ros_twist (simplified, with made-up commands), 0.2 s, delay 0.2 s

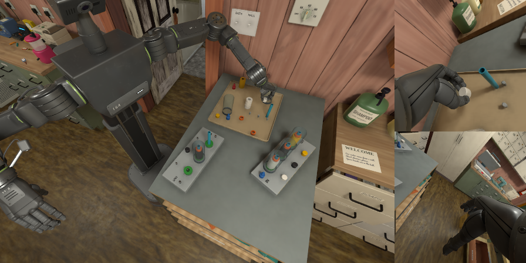R 323 -382 1174, 0 0 -100, 100 0 0, 81, tips 13 -10 103, 18 89 104, 3 90 105, -11 90 102, -24 88 86. L 484 562 951, 0 0 -100, -53 -85 0, 17, tips 13 -22 104, 20 -52 105, 6 -52 105, -8 -34 50, -18 -33 45. Base. Camera 697 -198 1651, -41 41 -81, 75 67 -4

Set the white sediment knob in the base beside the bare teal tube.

right_twist: {linear: {x: 0.002, y: 0.001, z: 0.000}, angular: {x: 0.00, y: 0.00, z: 0.00}}
right_gripper: {position: 0.081}
right_thumb: {thumb_x: 0.000, thumb_y: 0.000, thumb_z: 0.000}
right_index: {index_x: 0.000, index_y: 0.000, index_z: 0.000}
right_middle: {middle_x: 0.000, middle_y: 0.000, middle_z: 0.000}
right_ring: {ring_x: 0.000, ring_y: 0.000, ring_z: 0.000}
right_little: {little_x: 0.000, little_y: 0.000, little_z: 0.000}
left_twist: {linear: {x: 0.060, y: -0.104, z: 0.101}, angular: {x: 0.00, y: 0.00, z: -0.72}}
left_gripper: {position: 0.002}
left_thumb: {thumb_x: 0.000, thumb_y: 0.000, thumb_z: 0.000}
left_index: {index_x: 0.000, index_y: 0.000, index_z: 0.000}
left_middle: {middle_x: 0.000, middle_y: 0.000, middle_z: 0.000}
left_ring: {ring_x: 0.000, ring_y: 0.000, ring_z: 0.000}
left_little: {little_x: -0.002, little_y: -0.005, little_z: -0.003}
cmd_vel: {linear: {x: 0.000, y: 0.000}, angular: {z: 0.00}}
